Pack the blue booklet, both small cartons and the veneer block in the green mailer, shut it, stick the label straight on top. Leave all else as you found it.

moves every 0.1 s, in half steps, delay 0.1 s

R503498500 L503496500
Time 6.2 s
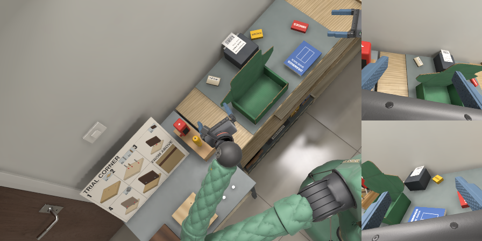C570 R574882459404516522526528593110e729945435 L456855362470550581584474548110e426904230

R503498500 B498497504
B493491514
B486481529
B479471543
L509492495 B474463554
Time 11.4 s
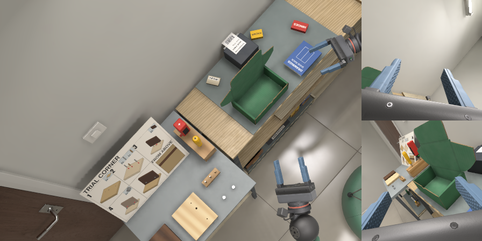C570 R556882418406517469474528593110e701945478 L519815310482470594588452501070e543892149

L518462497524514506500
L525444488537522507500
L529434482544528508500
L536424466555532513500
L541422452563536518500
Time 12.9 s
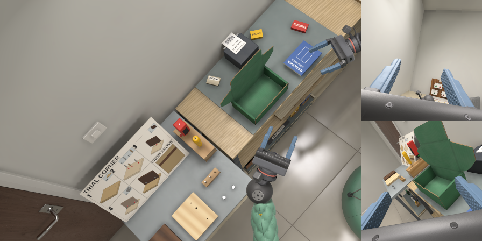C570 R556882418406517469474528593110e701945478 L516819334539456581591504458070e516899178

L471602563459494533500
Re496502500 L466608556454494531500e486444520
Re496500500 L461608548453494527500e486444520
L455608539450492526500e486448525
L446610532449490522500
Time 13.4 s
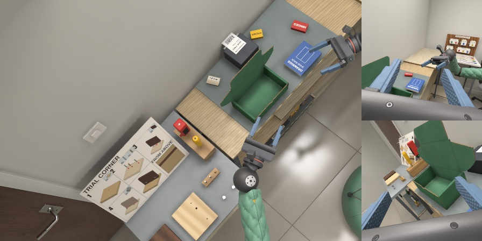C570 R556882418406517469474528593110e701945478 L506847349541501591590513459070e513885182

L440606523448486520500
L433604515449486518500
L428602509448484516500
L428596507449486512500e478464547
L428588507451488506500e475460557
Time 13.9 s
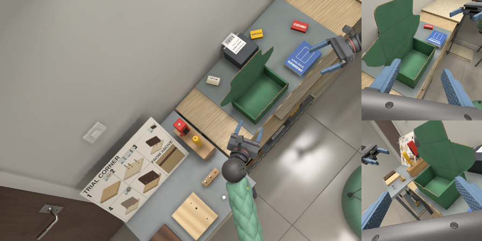C570 R556882418406517469474528593110e701945478 L489875354527547584593509464070e510876189

L438566511462490502500e474472560
L455542516476494499500
L475520514487498499500
hold
L503496501
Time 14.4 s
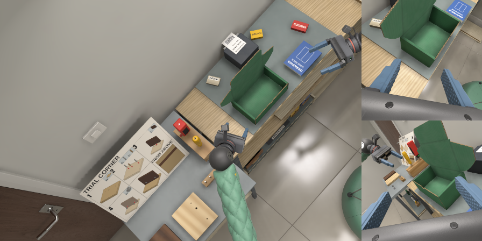C570 R556883418406517469474528593110e702945478 L476889357523567570595500468070e505869200

hold
hold
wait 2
L504494499
hold
hold
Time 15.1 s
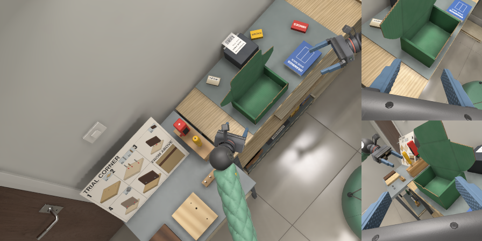C570 R556883418406517469474528593110e702945478 L476888357523567570595501468070e505869200

hold
R499514509508494493500 L488494518500500500516
R495530521515486483500 L471488535500502500500
R491546538522478474500 L453484555
R492558544526470468500 L441480568500502500500e470488593
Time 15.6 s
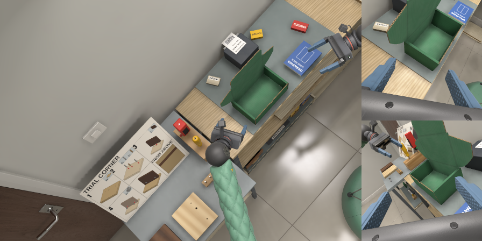C570 R555887421410526465470523593110e703941480 L472887362524567570594501467086e503869205

R491564549532466466500 L436478577498500501500
R494564550535464469500 L436476577496498501500
R494562550536464471500 L436476579494496502500
R494560550536464471500 L440482582494494502500e482482619
R494558550536464471500 L446498586491494504500e487482625
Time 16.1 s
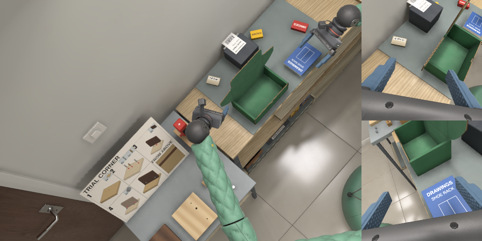C570 R552905434436561453447508584110e697932483 L454882382523569568595500468086e497865229

R495554547534466476500 L458520585489496504500e491494624
R496542538528472483500 L475544583e493512612
R498528527521480488500 L488560578495498504500
R500512511512490493500 L498570572499500503500
L505572569
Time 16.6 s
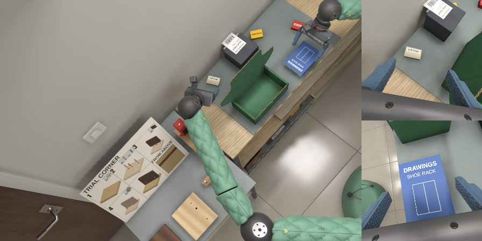C570 R551917445460581458427500569110e685927485 L446893404520574564595500470086e495863256

L508578565502500499500
L513580566504500499500
L514578563506502500500
L511570556506502500500
L510554543506500498500
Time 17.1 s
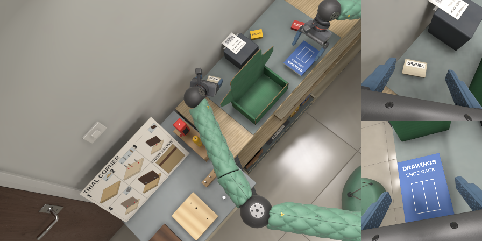C570 R551917445460582458427500569110e685927485 L448914422522572565595500468086e494874271

L508538527e506534543
L505516513e505520535
L503504503503500501500e503514525
L501496497
hold
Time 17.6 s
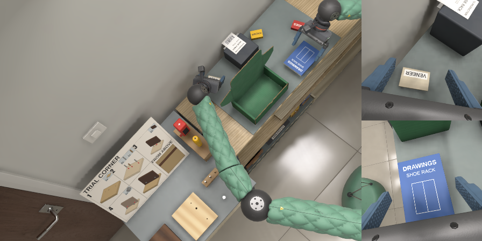C570 R551917445460582458427500569110e685927485 L449921428522571567595500469086e494880277

hold
hold
R500496496 L500496496
R500494496 L500496494
R500494496
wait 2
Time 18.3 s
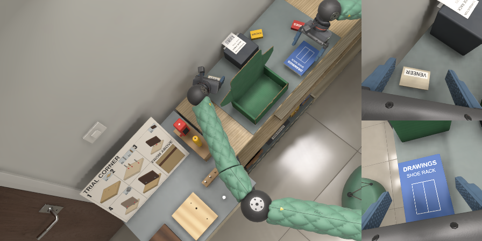C570 R551916444460582458427500569110e685927485 L449921428522570567595500469086e494880277

R498512494
R494526490
R491538488
R491538488
R492534490
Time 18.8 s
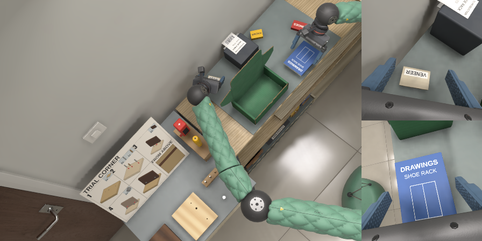C570 R549923443460582458427500569110e685929484 L449921428522570567595500469086e494880277

R492528490502500499500
R495516493
hold
hold
R501496497500500500482
hold
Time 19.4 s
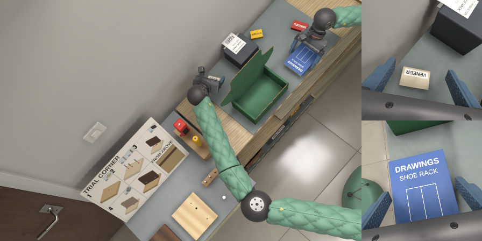C570 R548928442461582459427500569110e684932483 L449921428522570567595500469086e494880277

hold
hold
hold
hold
R501496497500500500504
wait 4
R505474502
R509450505
R495430493
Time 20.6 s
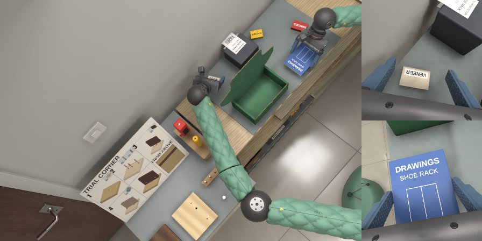C570 R548927442461582458427500569099e684931483 L449921428522570567595500469086e494880277

R477424475498500501500
R454432449497502503500
R439446432496506506500
R429458418494510507500
R427466417495510504500
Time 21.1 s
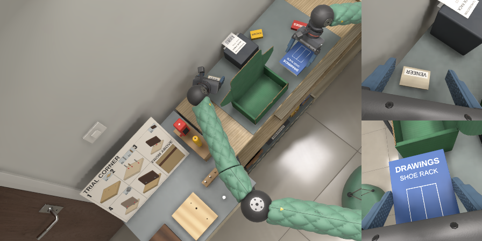C570 R540911434458581458429500570099e671926483 L449921428522570567595500469086e494880277

R426474420
R423482425
R418490427502498499500
R418496433504494499500
R412502436504492499500
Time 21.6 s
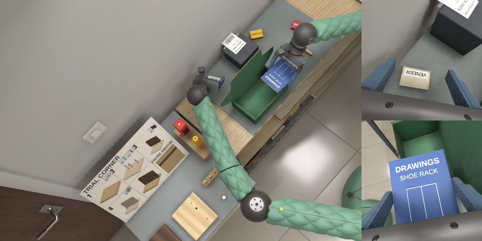C570 R520905414456579458431501573099e646924476 L449921428522570567595500469086e494880277

R415512441503494497500
R433528455503496497500
R454544471504498499500
R477550485
R491554493
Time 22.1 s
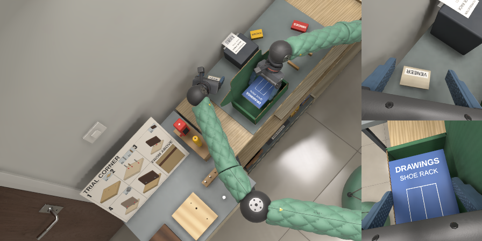C570 R500912401461582458428501569099e626923466 L449921427523570567595500469086e494880277

R499554496e503544486
R499554496
R499550496500500500500
R499544498
R502534499
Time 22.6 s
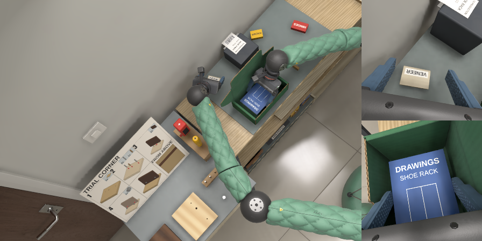C570 R498927399461582458428501569099e627932464 L449921427522570567595500469086e494879277

R502526499500500500510
R502510499
L502496499
R502486499500500500494
R502474499
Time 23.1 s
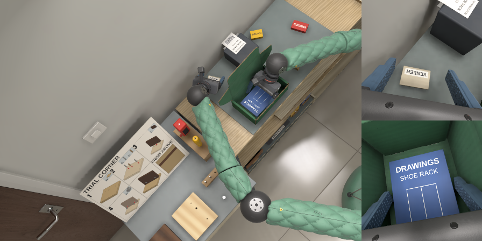C570 R498933399461582458428501569107e628935464 L449921427522570567595500469086e494879277

R502468499
R502474499
R502484499
hold
hold
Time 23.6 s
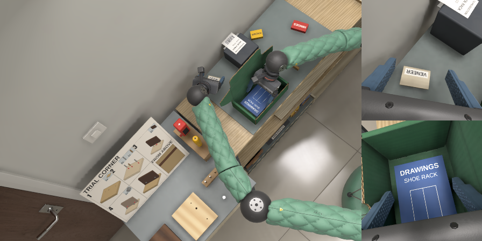C570 R498927399461582458428501569101e627932464 L449921427522570567595500469086e494880277

hold
hold
R504496500
R505496502
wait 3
R505476502500500500488
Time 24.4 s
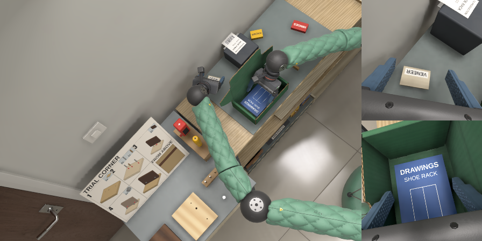C570 R498927399461582458428501569101e627932464 L449921427522570567595500469086e494880277

R511452506
R516424513
R522410517
R540420525497504503500
R563440533494506507500
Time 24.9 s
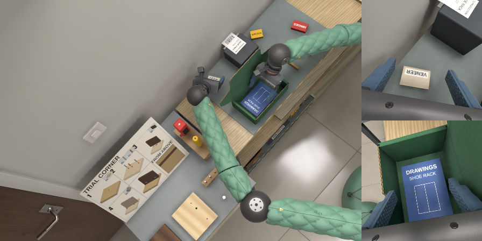C570 R501914402461582458428501569089e627925466 L449921427522570567595500469086e494879277

R581464543491510510500
R588474545489510511500
R594478547489510511500
R588480545490510513500
R586482544492512512500
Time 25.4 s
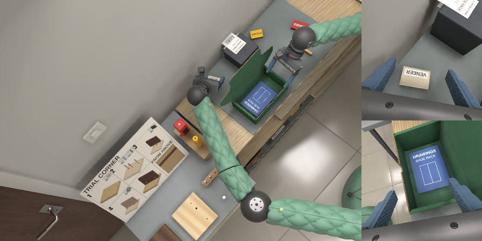C570 R521904412450575456434500575089e648927476 L449921428522570567595500469086e494880277

R580482540491510510500e593526517
R564484531492508507500
R545490521496506506500
R525494509
hold
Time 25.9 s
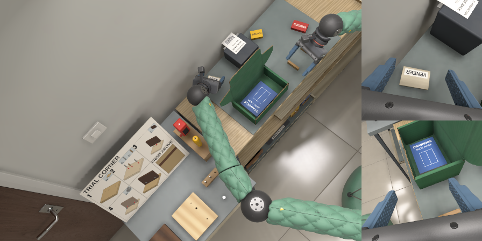C570 R538900422441567456440500580089e672931482 L449921428522570567595500469086e494880277

hold
hold
hold
hold
hold
R499496496
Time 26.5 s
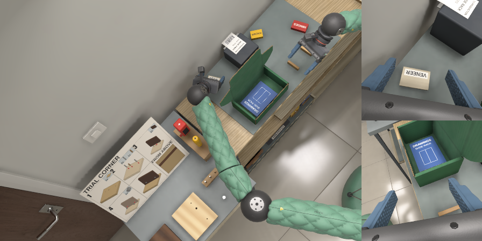C570 R541900423440567456441500581089e673931482 L449921428522570567595500469086e494880277

hold
hold
hold
hold
Re505484507
Re517462515
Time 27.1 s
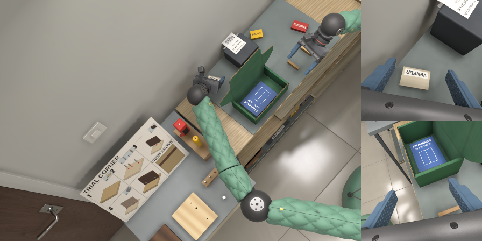C570 R540900423440567456441500581089e673931482 L449921428522570567595500469086e494880277

Re523448519
Re519450516
Re517448515
Re516452513
Re513454510
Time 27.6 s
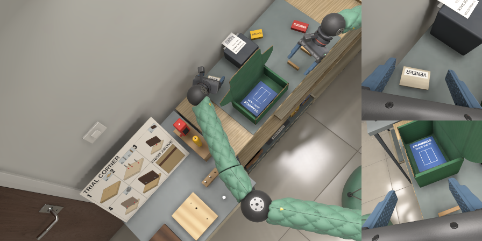C570 R540900423440567456441499581089e679917487 L449921428522570567595500469086e494880277

hold
hold
hold
Re496502500
hold
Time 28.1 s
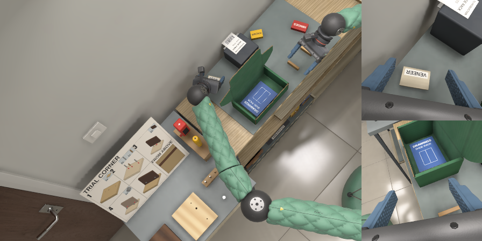C570 R540900423440567456441500581089e682910488 L449921428522570567595500469086e494880277

hold
R489504517498506501478
R473514541498512501500
R458522564500516500500
R447526579500520500500
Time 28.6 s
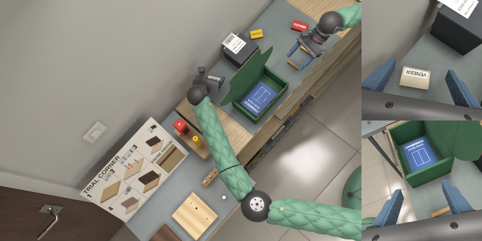C570 R536902429438566459445500584067e683910488 L449921428522570567595500469086e494880277

R441530590499524503500
R441532590499526503500
R441534592501526502500
R443532589501526502500e470512495
R441532592501526502500e466510494
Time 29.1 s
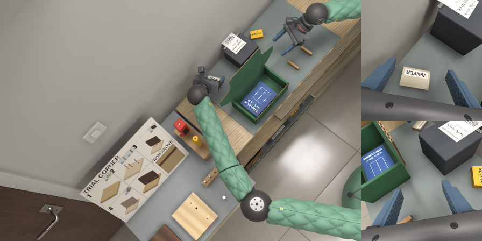C570 R521911453430565473464501593067e679914487 L449921428522570567595500469086e494879277

R443528591501526502500
R443530591501526502500
R446528586501524502500
R456522569501518502500
R470514544501514502500
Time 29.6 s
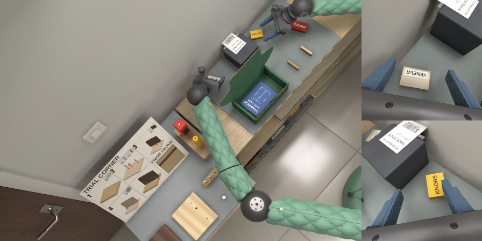C570 R506920477425565488485501599067e671916486 L449921428522570567595500469086e494880277

R485504523
R496498506
hold
hold
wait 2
R494510496
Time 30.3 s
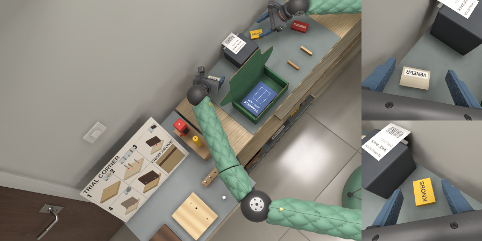C570 R503922481424564492490501599067e668916485 L449921428522570567595500469086e494880277

R489524494
R484534493
R483536494502498499500
R484532493
R489524494
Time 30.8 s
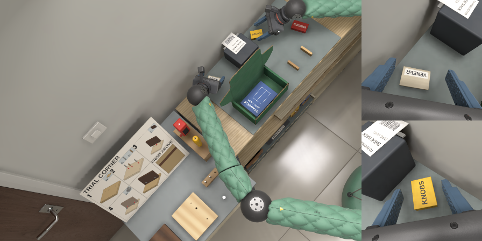C570 R500929480424564491489500599067e666919484 L449921428522570567595500469086e494880277

R494512496
hold
hold
R500496496500500500470
hold
hold
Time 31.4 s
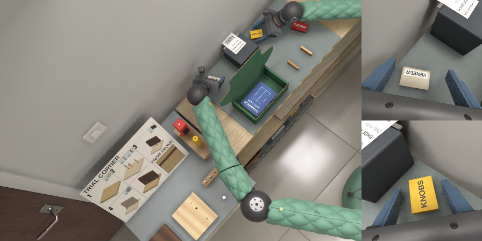C570 R498933480424564491489500599067e665921483 L449921428522570567595500469086e494880277

hold
hold
hold
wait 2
R511472500
R524450495500498500500
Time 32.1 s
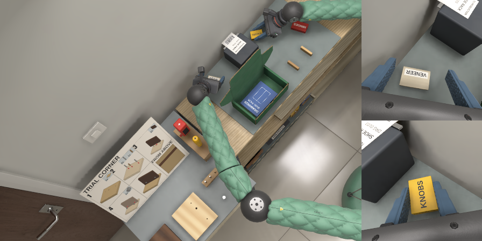C570 R498933480424564491489500599039e665921483 L449921428522570567595500469086e494880277

R543436472501492497500
R558442445502486493500
R566450421502482493500e525478509
R567464407502480493500
R565468402500478496500
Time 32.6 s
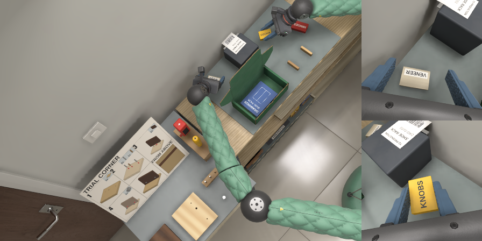C570 R510920470427567486480500598039e672915486 L449921428522570567595500469086e494880277

R561466399499478498500
R553464395499478503500
R543462391498478505500
R522460386498476505500
R498462385496476506500
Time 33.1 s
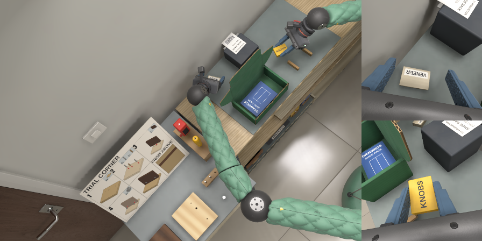C570 R525912444431567472462500593039e680913487 L449921428522570567595500469086e494880277

R472468384496476506500e426508486
R452476394497476503500
R438484397499476503500
R429494407498476501500
R422500410500474500500
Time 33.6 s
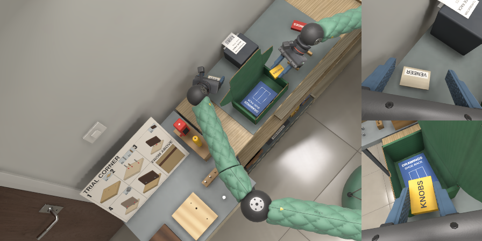C570 R517905416436563457444500583039e661914484 L449921428522570567595500469086e494880277

R421506419502476499500
R426522426502480499500
R439538442502484499500 L501498497
R458556459500490500500 L499510498
R476564477 L496526500498498501500
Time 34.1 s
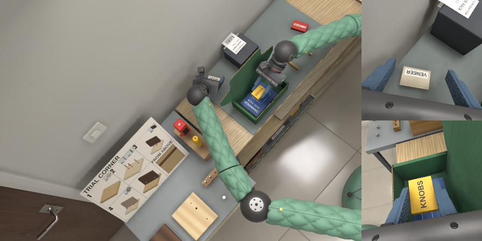C570 R497910396447565445428500569039e635917473 L449921428522570567595500469086e494880277

R486568486 L498538501
R492560490 L501540502
R497544493 L502536499
R499528498 L504526499
R502514499 L504514499
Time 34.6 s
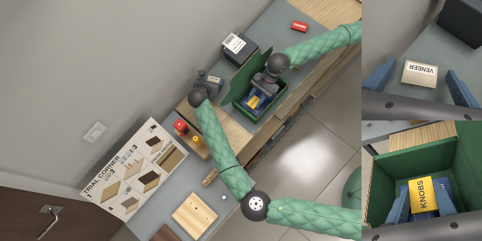C570 R492926392448564444427500568039e633926469 L448931428522571567595500469086e494884278

L502502499
L502496499
R502496499500500500513 L502496499500500500469
hold
hold
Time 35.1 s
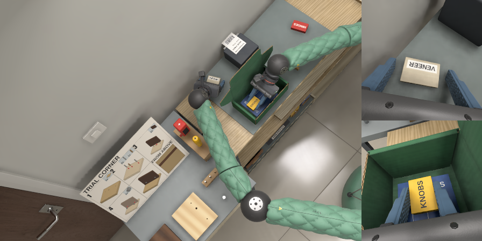C570 R492929392448564444427500568039e633927469 L448933427522571567595500469083e494886278

hold
L504496499
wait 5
R503498501 L503496501
hold
hold
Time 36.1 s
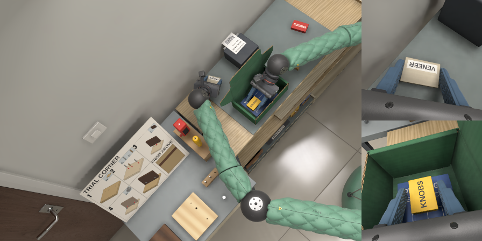C570 R492929392448564444427500568052e633927469 L448933428522571567595500469059e494886278

hold
R508474503 L504470499
R511448506 L505442496
R515420511 L506414483500504500500
R524408517500502500500 L511402468498508501500
R538418530502510499500e525458525 L513398452496512501500e502460489
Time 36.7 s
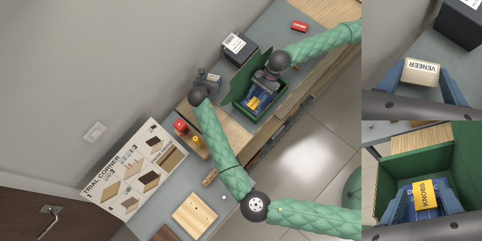C570 R494920394448564444427500568052e634923471 L449924426522571567595500468059e494881276

R555438547502522499516 L517400444496514501500e500460485
R567462566502530499500 L514400437496514501500e501466476
R572484575502534499500 L514402437496512501500e502464478
R573496581501536497500 L514406432496508501500
R572500586499538498500 L521408427496506501500
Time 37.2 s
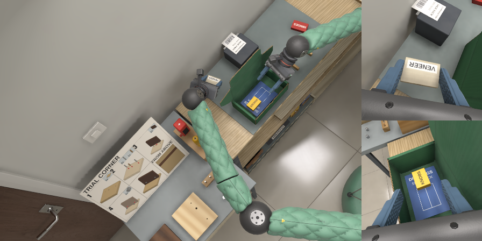C570 R508906407438565457442499582068e650913480 L452898412528573562591500458059e494868265

R568502587500536500500 L530416424496506501500
R565508588500534500500 L540426422496506501500
R562512594500536500500 L559444419496506501500
R560516593500536500500 L575466423496508501500e507488431
R555520592500536500500 L591498441496510501500e505498442
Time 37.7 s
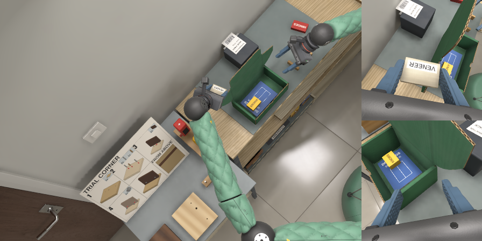C570 R526908432427565479473500596068e677911487 L461878392530575558589501454059e496859246

R554524595500536500500 L598524459496512501500e502510461
R552526595501536502500 L600548487497516499500e498522484
R551528596501538502500 L594562508499518498500
R549526597501540502500 L583572530500518500500
R548526595501540502500e551496497 L571574545502516499500
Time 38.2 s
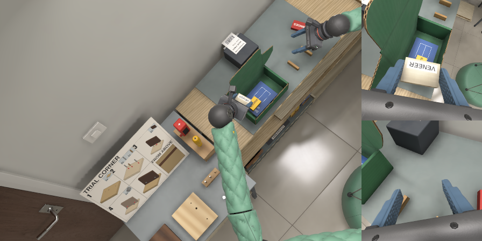C570 R540915457424564505507500600068e699911489 L486885384536577553582500443059e497860234

R548520595502538499500 L561576558501516497500
R545514588502536499500 L548574563503516497500
R538512571500530500500 L539576560504512499500
R528508549500520500500 L533578551504508499500e492540561
R514498525502510499500 L526574533502504499500
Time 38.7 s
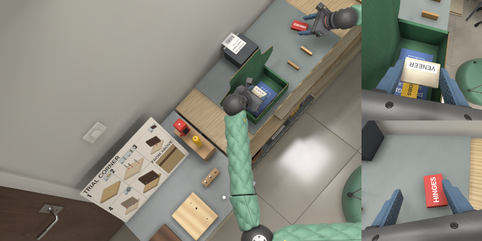C570 R552921481429564529538500592068e712910488 L501906399544576548574500433059e494870247

L521572520
L513568512
L510560509
R501498497 L506542504
L503530501500500500513
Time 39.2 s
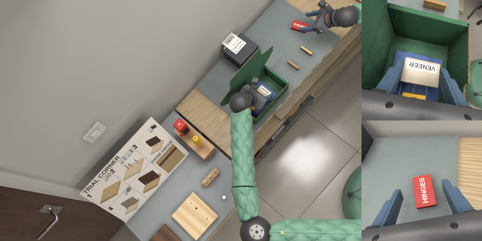C570 R553921484431564533542500591068e714909488 L505925406545575548573500431059e493878254

R501496497 L501512497
hold
hold
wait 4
R499496496 L499498496
hold
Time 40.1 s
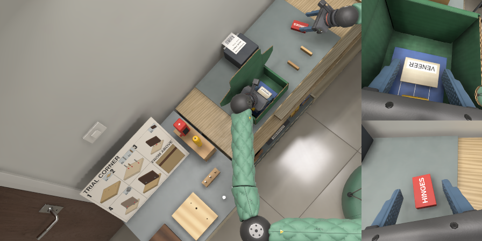C570 R553922484431564533542500591068e714909488 L506929406545575548573500431072e492881254

hold
hold
L498474494
L494450490e501480504
L489424483e502472499
